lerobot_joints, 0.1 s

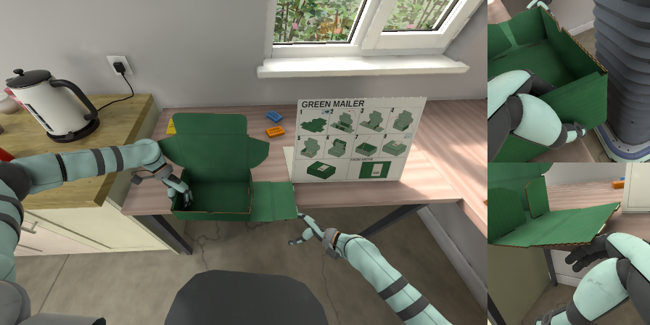R joints -7 38 -26 110 89 -33 11, 326 -125 799, -10 81 -58, 98 17 7, 65, tips 12 0 104, 18 78 105, 3 78 105. L joints 58 63 -80 87 149 -80 -37, 361 244 844, -52 6 -85, -3 100 9, 4, tips 12 -32 104, 17 -48 104, 3 -49 105. Torso joints 284. Base. Head 4 46. Camera 114 5 1406, 63 5 -78, 7 -100 -1
{"right_j1.pos": -7.4, "right_j2.pos": 38.4, "right_j3.pos": -25.6, "right_j4.pos": 110.0, "right_j5.pos": 89.4, "right_j6.pos": -33.0, "right_j7.pos": 11.2, "right_grip.pos": 81, "right_thumb_x.pos": 12.3, "right_thumb_y.pos": 0.0, "right_thumb_z.pos": 104.4, "right_index_x.pos": 17.9, "right_index_y.pos": 78.1, "right_index_z.pos": 104.9, "right_middle_x.pos": 3.4, "right_middle_y.pos": 78.0, "right_middle_z.pos": 105.4, "left_j1.pos": 58.5, "left_j2.pos": 63.4, "left_j3.pos": -80.1, "left_j4.pos": 86.9, "left_j5.pos": 149.4, "left_j6.pos": -79.9, "left_j7.pos": -36.9, "left_grip.pos": 5, "left_thumb_x.pos": 12.3, "left_thumb_y.pos": -31.6, "left_thumb_z.pos": 104.2, "left_index_x.pos": 16.7, "left_index_y.pos": -47.9, "left_index_z.pos": 104.5, "left_middle_x.pos": 3.1, "left_middle_y.pos": -49.0, "left_middle_z.pos": 104.6, "t1.pos": 283.5, "forward.pos": 0.0, "left.pos": 0.0, "turn_left.pos": 0.0, "pan.pos": 4.2, "tilt.pos": 46.2}

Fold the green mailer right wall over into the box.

{"right_j1.pos": -5.4, "right_j2.pos": 34.5, "right_j3.pos": -28.6, "right_j4.pos": 108.2, "right_j5.pos": 90.7, "right_j6.pos": -32.5, "right_j7.pos": 9.4, "right_grip.pos": 81, "right_thumb_x.pos": 12.6, "right_thumb_y.pos": 0.7, "right_thumb_z.pos": 104.4, "right_index_x.pos": 17.9, "right_index_y.pos": 78.1, "right_index_z.pos": 105.9, "right_middle_x.pos": 3.4, "right_middle_y.pos": 78.2, "right_middle_z.pos": 105.4, "left_j1.pos": 58.2, "left_j2.pos": 63.3, "left_j3.pos": -80.0, "left_j4.pos": 86.6, "left_j5.pos": 149.8, "left_j6.pos": -80.0, "left_j7.pos": -37.1, "left_grip.pos": 0, "left_thumb_x.pos": 14.4, "left_thumb_y.pos": -52.6, "left_thumb_z.pos": 95.2, "left_index_x.pos": 16.8, "left_index_y.pos": -36.8, "left_index_z.pos": 99.8, "left_middle_x.pos": 3.7, "left_middle_y.pos": -44.0, "left_middle_z.pos": 102.5, "t1.pos": 283.4, "forward.pos": 0.0, "left.pos": 0.0, "turn_left.pos": 0.0, "pan.pos": 4.2, "tilt.pos": 46.2}
